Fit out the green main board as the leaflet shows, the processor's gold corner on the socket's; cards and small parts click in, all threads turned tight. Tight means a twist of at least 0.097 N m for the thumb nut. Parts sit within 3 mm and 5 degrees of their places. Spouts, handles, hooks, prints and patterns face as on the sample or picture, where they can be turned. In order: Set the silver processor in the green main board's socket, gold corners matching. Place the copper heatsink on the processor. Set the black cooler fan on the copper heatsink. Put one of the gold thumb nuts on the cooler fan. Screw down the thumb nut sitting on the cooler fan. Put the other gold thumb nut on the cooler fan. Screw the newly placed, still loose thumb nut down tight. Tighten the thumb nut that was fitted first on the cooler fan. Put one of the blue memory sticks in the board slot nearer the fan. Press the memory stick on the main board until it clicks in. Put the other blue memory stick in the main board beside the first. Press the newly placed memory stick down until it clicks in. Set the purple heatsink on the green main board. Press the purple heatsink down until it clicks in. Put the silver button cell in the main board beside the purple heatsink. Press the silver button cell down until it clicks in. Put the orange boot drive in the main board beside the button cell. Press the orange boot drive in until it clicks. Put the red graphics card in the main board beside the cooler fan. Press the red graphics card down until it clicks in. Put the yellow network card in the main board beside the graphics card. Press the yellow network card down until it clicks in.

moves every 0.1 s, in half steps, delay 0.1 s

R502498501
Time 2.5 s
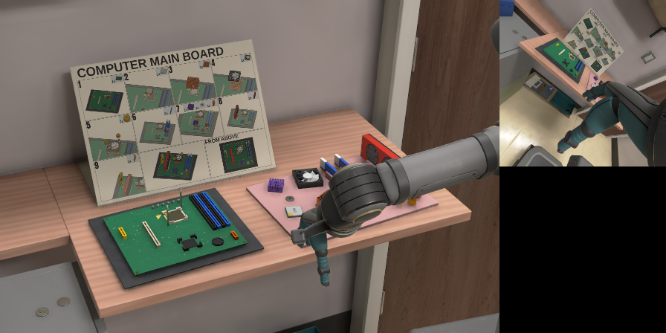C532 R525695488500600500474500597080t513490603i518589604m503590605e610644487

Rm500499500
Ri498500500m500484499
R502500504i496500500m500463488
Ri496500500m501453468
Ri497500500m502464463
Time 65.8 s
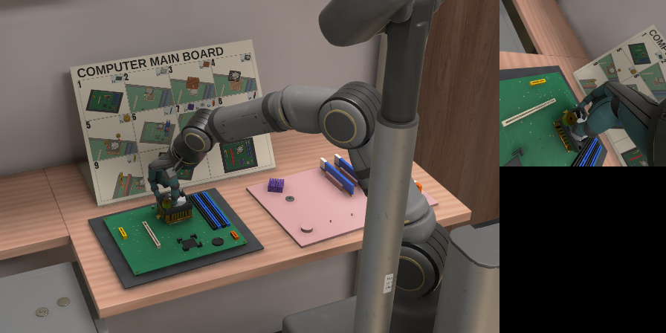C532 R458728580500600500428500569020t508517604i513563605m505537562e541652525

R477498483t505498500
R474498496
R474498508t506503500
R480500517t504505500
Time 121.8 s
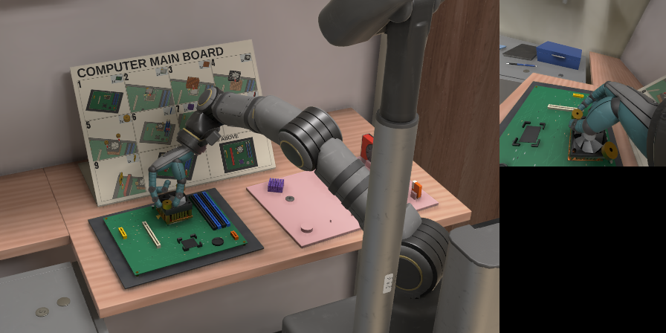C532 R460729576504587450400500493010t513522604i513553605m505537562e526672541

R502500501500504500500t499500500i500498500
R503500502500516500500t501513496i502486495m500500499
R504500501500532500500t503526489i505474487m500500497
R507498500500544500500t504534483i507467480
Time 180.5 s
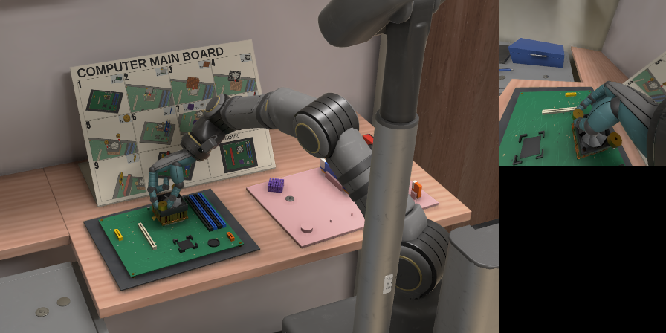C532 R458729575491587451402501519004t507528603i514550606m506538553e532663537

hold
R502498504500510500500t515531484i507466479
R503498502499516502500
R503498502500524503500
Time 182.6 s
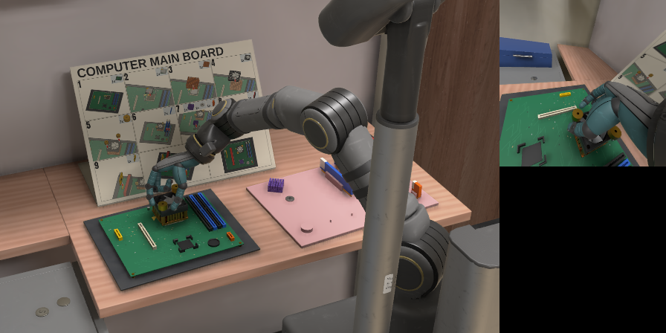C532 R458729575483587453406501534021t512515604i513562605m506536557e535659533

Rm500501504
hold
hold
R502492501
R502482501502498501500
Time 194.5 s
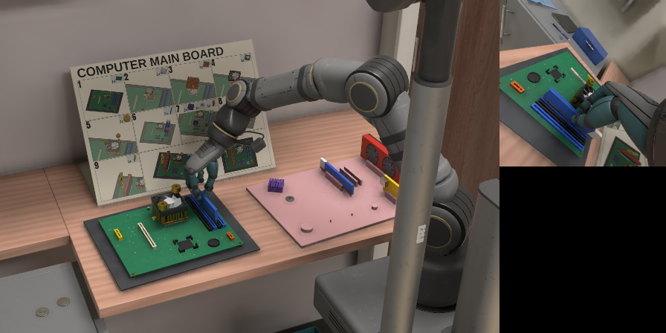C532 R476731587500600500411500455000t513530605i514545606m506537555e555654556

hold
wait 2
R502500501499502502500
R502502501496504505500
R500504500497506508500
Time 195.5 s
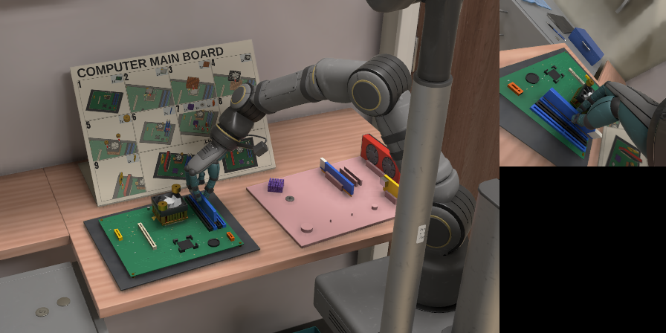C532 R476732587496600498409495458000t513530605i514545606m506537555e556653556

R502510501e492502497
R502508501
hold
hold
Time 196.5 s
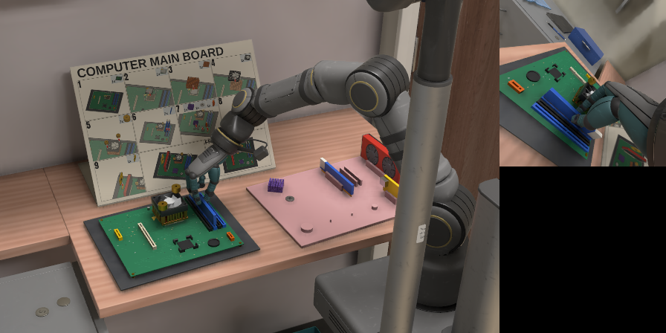C532 R476734587495600498409495458000t513529605i513546606m506537555e555654556

Rt500498500i499502500
Rt500496500i499506500m500500501
Rt500498500i499505500m500500504
hold
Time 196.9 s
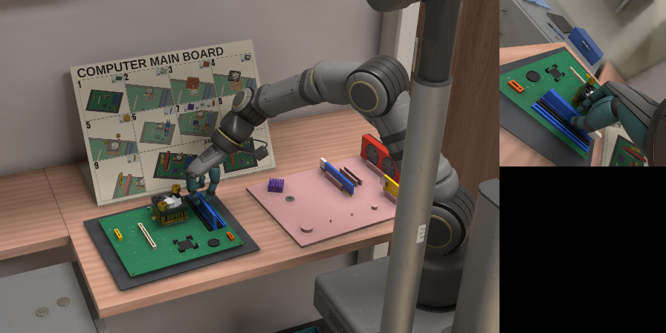C532 R476733587495600498409495458004t512526605i513550606m506537555e555654556

Rt500501500m500500503
R502498501m500501503
R502490501m500500502
R502480501m500500502
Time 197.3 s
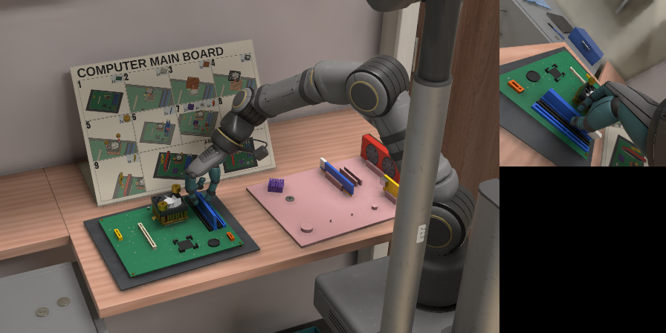C532 R476733587495600498409495458006t512527605i513553606m506537560e555654556

R502472501
R502472501m500500502
R502480501i500499500
R502488501
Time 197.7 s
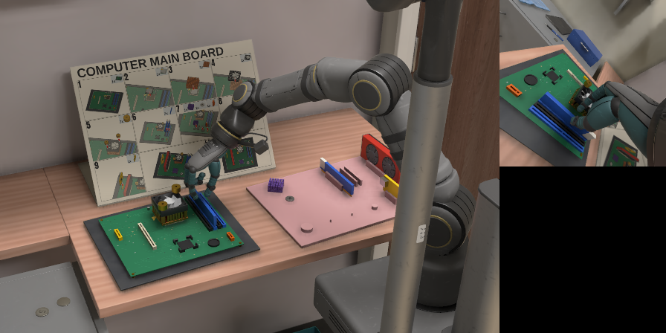C532 R476730587495600498409495458005t512527605i513553606m506537562e556653555

hold
hold
hold
R502502501501500498500t500504500i500495500
R502504501t500506500i501493500
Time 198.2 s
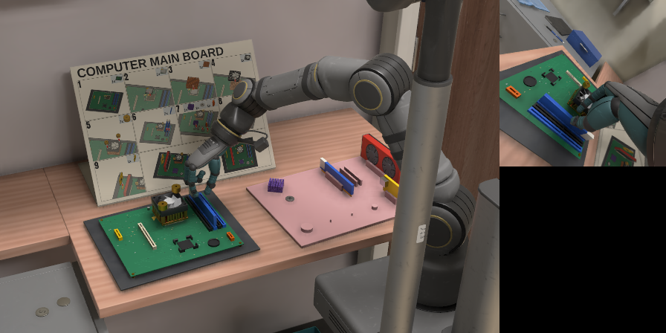C532 R477729587495600498409495458005t512527605i513552606m506537562e556653555

R502506501502500494500t500506500i501493500
R502508501502500494500t500506500i501493499
R502508501502500494500i500496499
R502508501502500494500t500506498i501492498m500500499
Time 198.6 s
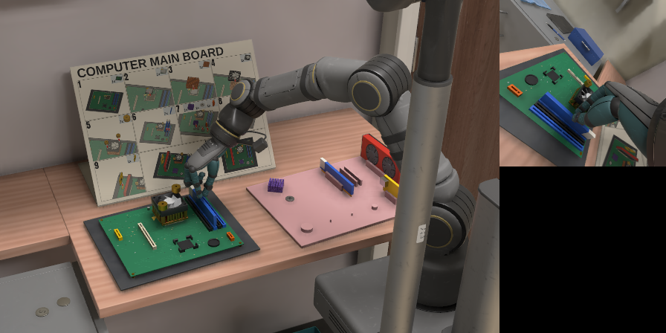C532 R477730587498600499409498458000t512533605i514544606m506537562e556653555

R502508501t501508497i502492497m500500497
R502508501t501505498i501495498
R500508503i501495498m500500497
R500506503m500500497
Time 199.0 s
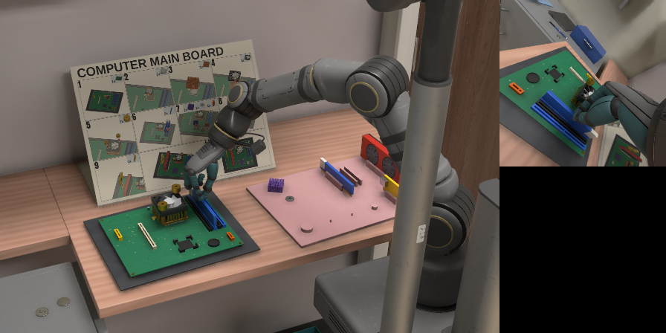C532 R477731587500600500409500458000t513534605i515543605m506537560e555653555

R500508503t501508497i501492497
R502512501m500500497
hold
Rm500500498
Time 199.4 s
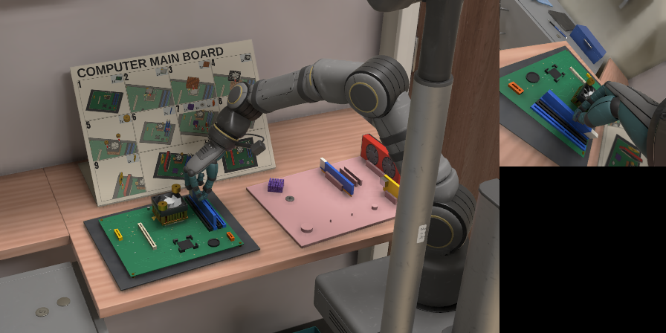C532 R476732587500600500409500458000t512534604i514542605m506537556e554654555

hold
Rm500500499
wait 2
R502508504
R502504504
R502498504
R502492504
R502486504
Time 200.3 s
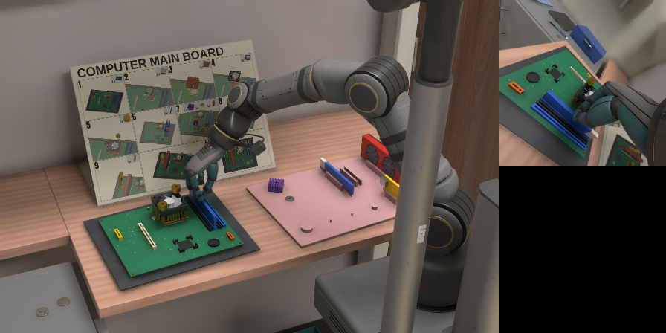C532 R477732587500600500409500458000t512534604i514542605m506537555e554654555

R502480501t501508498
hold
hold
R502496501
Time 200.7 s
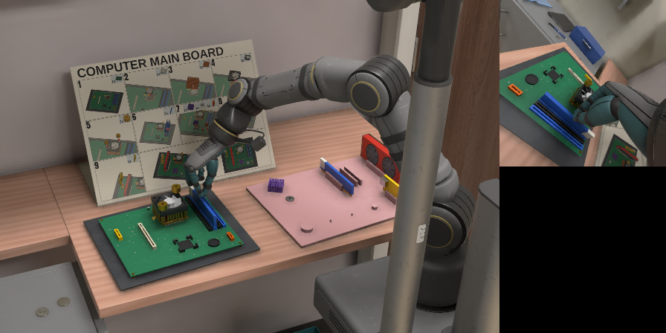C532 R477729587500600500409500458000t512534605i514542605m506537555e555653555

hold
hold
R502486501t501506498i501494498
R506474505t501500499i500501500m500500503
R531464515t501492499i499510500m500500505
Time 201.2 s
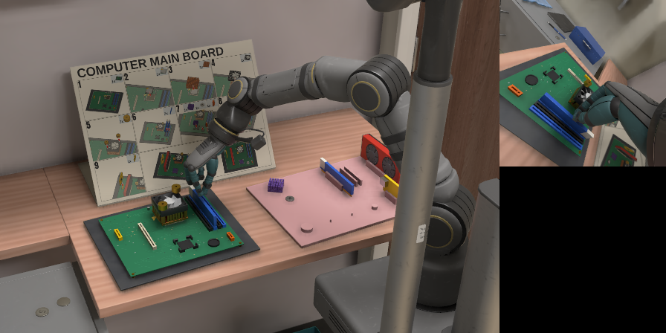C532 R477728587500600500409500458000t512534605i514543605m506537555e555653554

R565464530t501490500i499512500m500500505
R599476545500498500500i499510500m500500505
R621490554t500495500m500500502
R631500559500496500500m499500502
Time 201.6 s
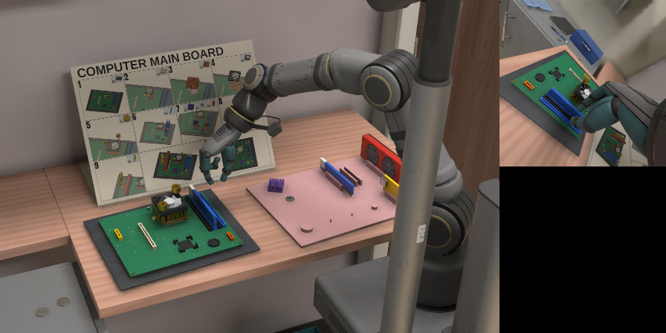C532 R484723591500600500409500458006t513526604i513553605m506537560e561650554

R635506559
R635506559
R635506559500498500500
R634506561
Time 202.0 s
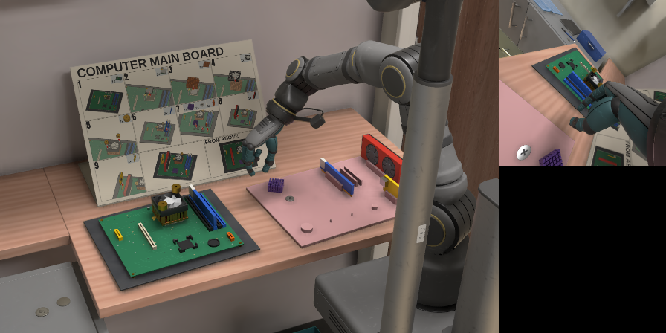C532 R508724601499600500410500457009t513524604i513554605m505537562e569647554

R634504561500496500500
R634506561e511506523
R632508560498496499500
R625512557
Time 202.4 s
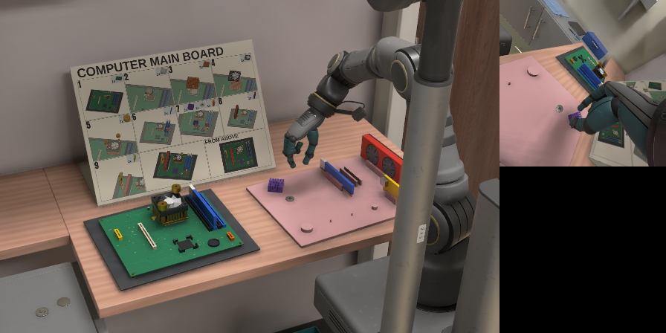C532 R530725611499600500411499455009t513524604i513555605m505537562e573647557

R614516551
R583522539501498498500
R551526522
R522522511
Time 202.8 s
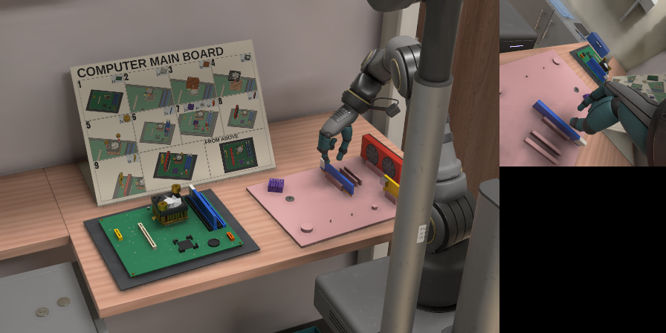C532 R548728619499600500411499454009t513524604i513555605m505537562e574649562

R508512503
hold
hold
hold
hold
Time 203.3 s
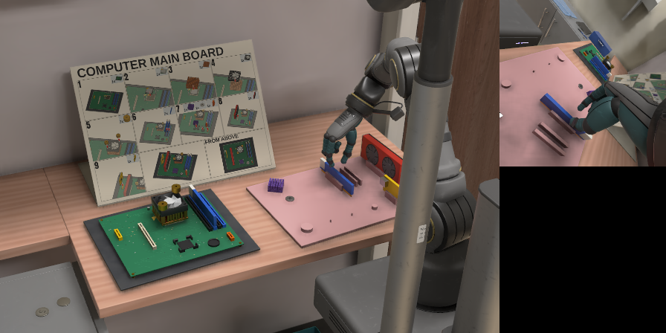C532 R549730620500600500411500454009t513524604i513555605m505537562e573650564

hold
R499500502
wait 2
R498506499
R498512499
R498524499
R499532502
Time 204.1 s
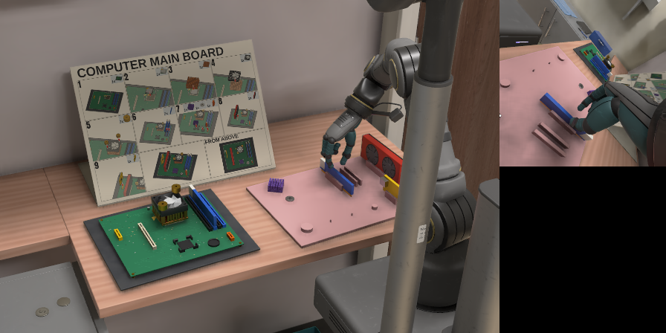C532 R549731620500600500411500454009t513524604i513555605m505537562e573650564

R499532502
R500526500
hold
hold
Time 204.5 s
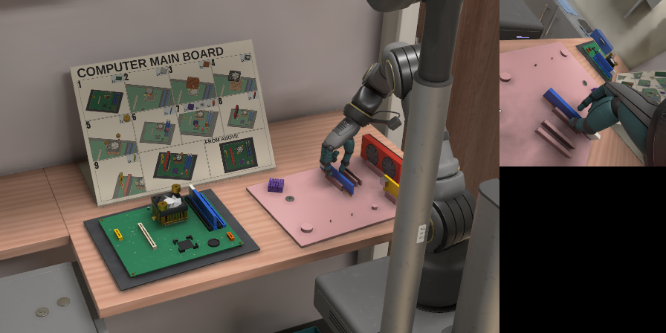C532 R549736620500600500411500454009t513524604i513555605m505537562e572651566

hold
R500500503
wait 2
Rt500504500i500495500
hold
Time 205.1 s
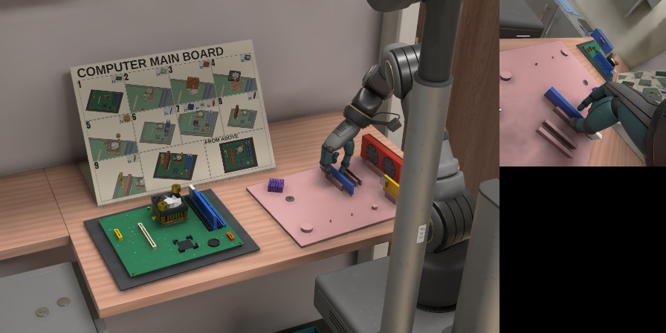C532 R549737620500600500411500454009t513524604i513555605m505537562e572652567

Ri500495500
Rt500503500i501495500
Rt500503500i501495500
Rt500503500i501495500
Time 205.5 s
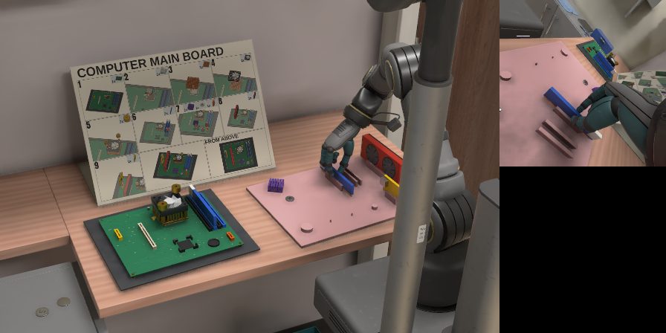C532 R549737620500600500411500454002t513528604i513549606m505537562e572652567

Ri500495499
Rt500503499i500496498
Rt500506498i501494497m501500497
hold
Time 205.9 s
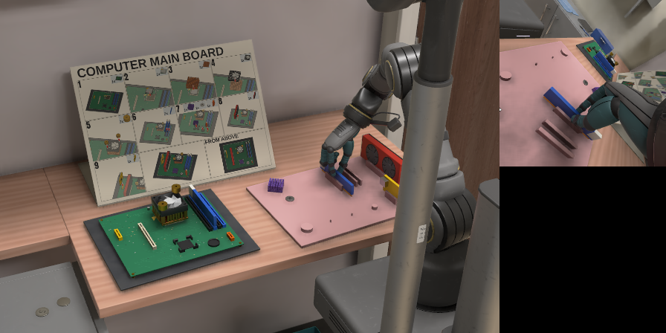C532 R549737620500600500411500454000t513529605i514545606m505537562e572652567

Rt500507498i501494498
Rm500500497
hold
Rm500500497
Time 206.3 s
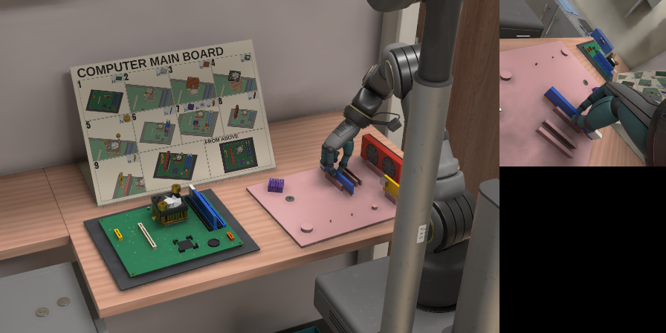C532 R549737620500600500411500454000t513530604i514545605m506537559e572652567

hold
Rm500500498
R500498500
R500488500
R498474499
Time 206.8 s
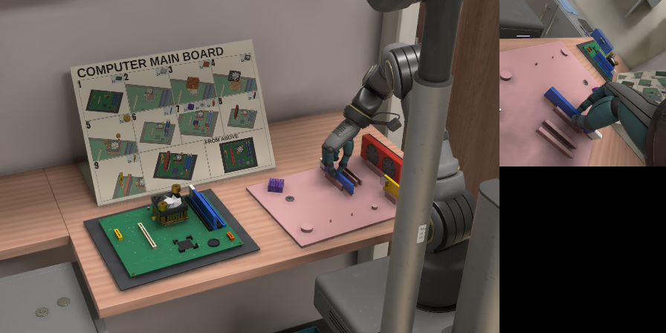C532 R549737620500600500411500454000t513530604i514545605m506537555e572652567

R480458490
R454452479
R420460464
R393474454498502499500
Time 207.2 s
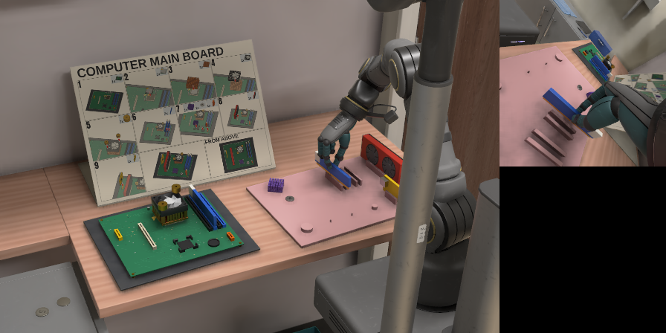C532 R545730618500600501411500454000t513530604i514545605m506537555e573650564

R379486446
R373492444
R371494443
R371496443
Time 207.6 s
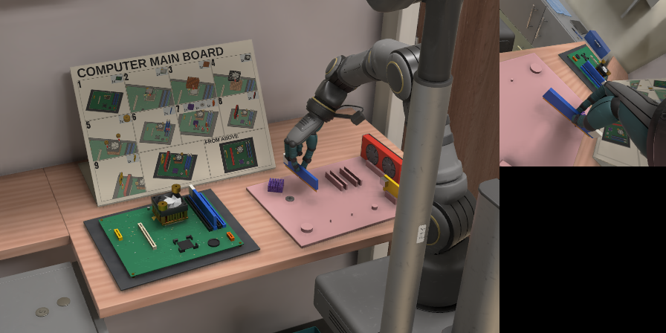C532 R525728609501600500411501455000t513530604i514545605m506537555e572648558

R371496443e467504484
R373496444500502503500e462508487
R373494444
R374496445
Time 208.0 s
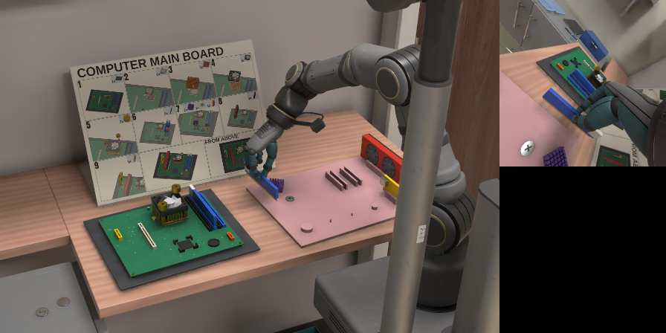C532 R504727600501600500411500455000t513530604i514545605m506537555e567648556

R380500447
R394508452
R424516464
R455522480
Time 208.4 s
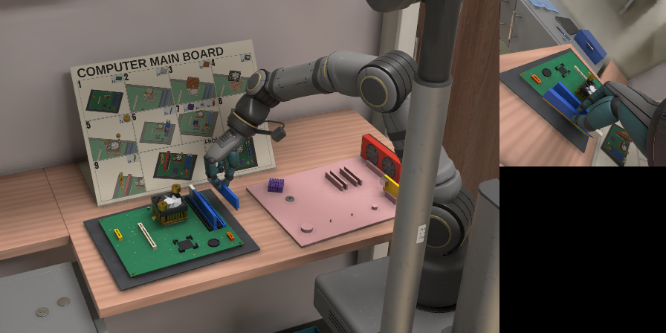C532 R485728591500600500411500455000t513530604i514545605m506537555e559651555

R482518491
hold
hold
hold
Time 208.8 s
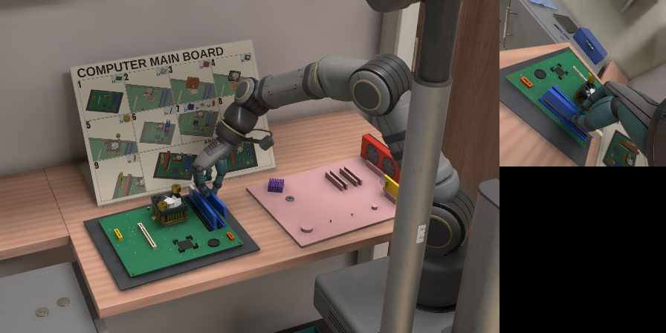C532 R481731589500600500411500455000t513530604i514545605m506537555e556653555

hold
hold
R503498502
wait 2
R503500502499502502500
R503502502496506505500
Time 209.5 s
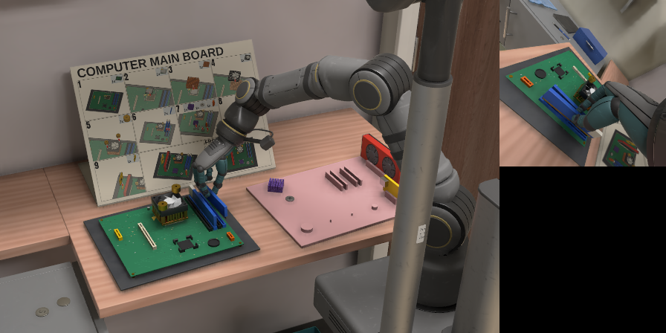C532 R481731589500600500410500455000t513530604i514545605m506537555e556653555

R503506502495508506500t502507498m500500499
R503508502494510508500
R504508501494508508500
R504508501
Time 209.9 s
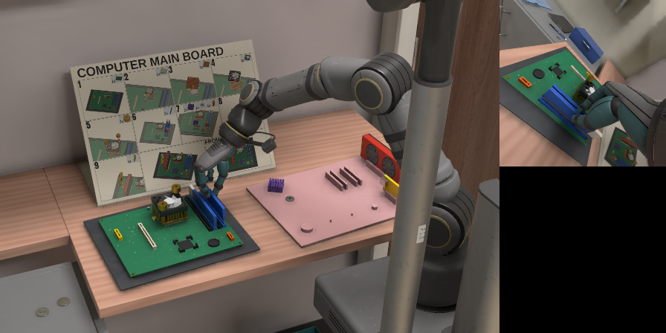C532 R481732589496600498409495459000t513530604i514545605m506537554e557653556

R503508502
R502510501
hold
hold
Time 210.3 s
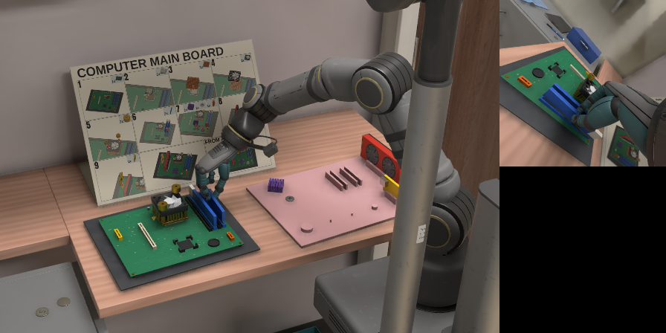C532 R481733589494600496408493461000t513530604i514545605m506537554e557653556

hold
Rt501505499i501496499
Rt500502500i500498500
Rt500499500i500501500
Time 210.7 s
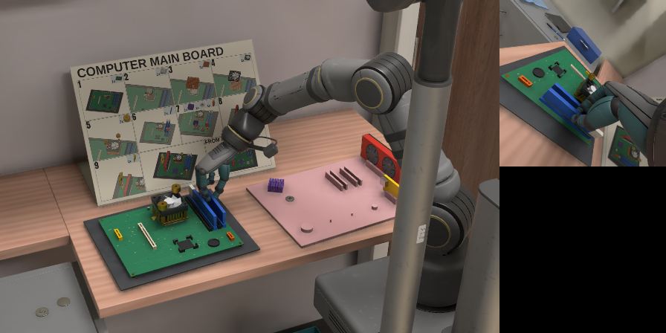C532 R481733589494600496408493461000t513530604i514546606m506537554e557653556

R502502501t500498500
Rt500498500i500502500
Rt500497500i499503500
hold
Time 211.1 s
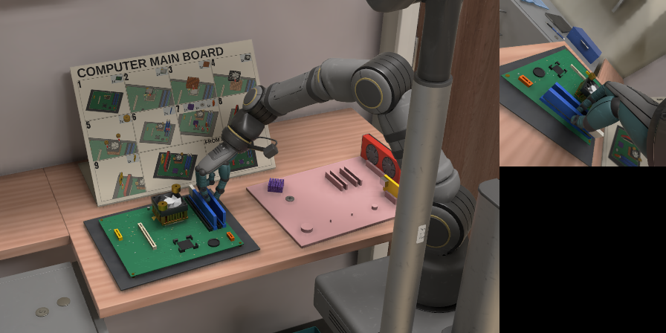C532 R481734589494600496408493461001t513528604i514547606m506537554e557653556

Rt500499500i499503500m500500502
Rt500501500i500503500
Rt500501500i499504500
R500496500m500500502
R502488501i499504500
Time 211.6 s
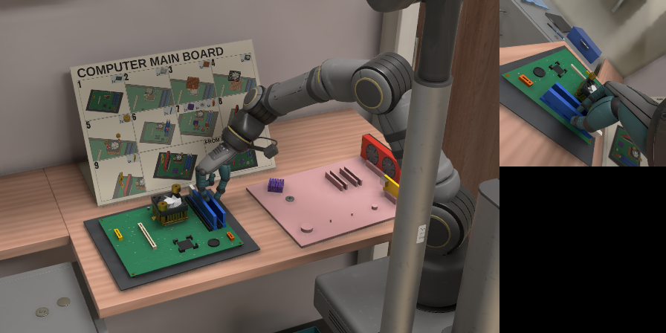C532 R481734589494600496408493461003t513527604i513549605m506537556e557653556

R502480501i499505501
R502472501
R503472502i500502500m500499501
R503478502i500499500m500500502
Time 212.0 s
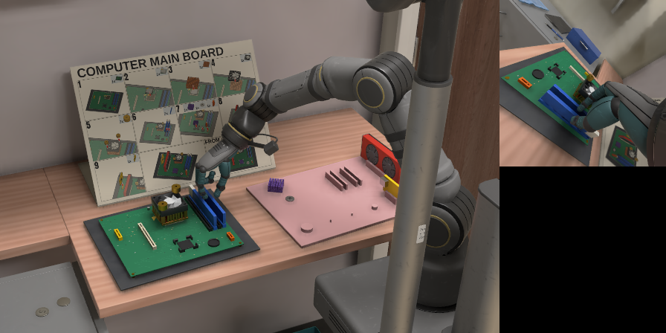C532 R481731589494600496408493461005t513527604i513553606m506537558e558652556

hold
Rm500500502
Rt500499500i500499500
Rm500500502
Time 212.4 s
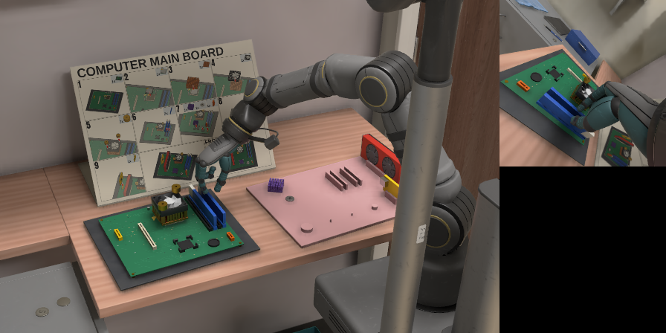C532 R482729589494600496408493461005t513527604i513552606m506537560e559652555

hold
R500500500t500505500i501494500m499500502
R500502500502500497500t500505500
R500506500504500495500t500505500i501494500m500500501
R500508500505500494500t500505500i501494499
R500508500505500494500t500504500
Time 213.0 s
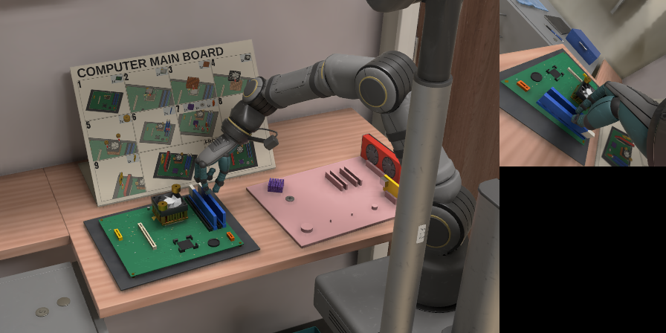C532 R481729589495600497408495461000t513531604i514547606m505537562e559652555

R500508500503500492500t500505500
R500508500t500503499i500498499
R502510501502500497500t501507498i501493498m500500497
R502508501t500504498i500495499
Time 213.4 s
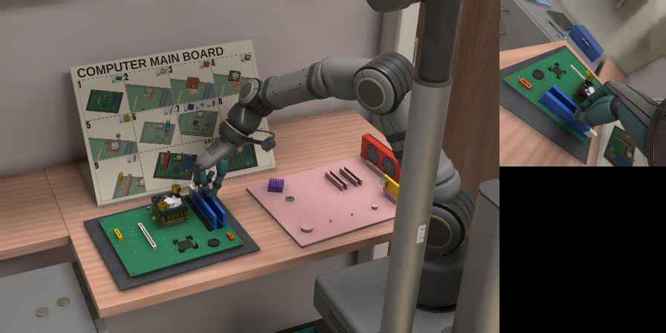C532 R481730589499600499408499461000t513534605i514544605m505537562e558652555

R502506501
R502506501t500506498i501494498m500500497
R502510501t501508497i502492497
R502512501t501508498m500500497
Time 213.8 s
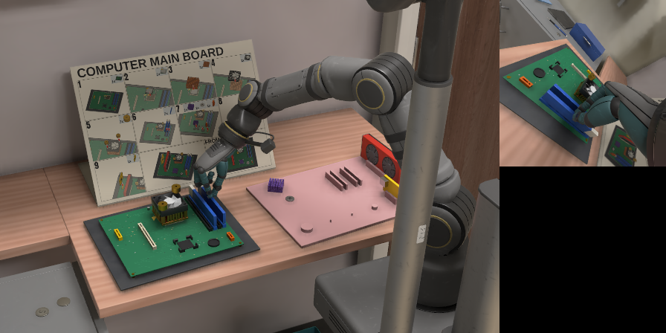C532 R481731589500600500408500461000t513534604i514543605m505537559e557652555

Rm500500497
R502510501498500499500
hold
Rm500501499
